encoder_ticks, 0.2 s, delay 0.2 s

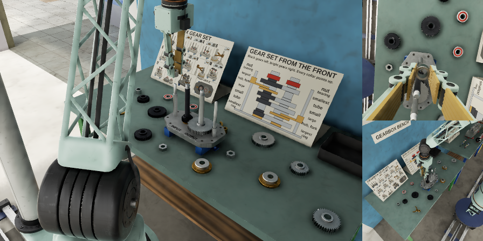R joints -33 32 101 1 46 123, 663 419 268, 1 2 -100, 100 0 1, 28. Torso joints 155. Camera -160 -394 798, 61 57 -55, 69 -73 0
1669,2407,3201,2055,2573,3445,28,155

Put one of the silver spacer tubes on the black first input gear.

1714,2380,3249,2045,2564,3408,19,155
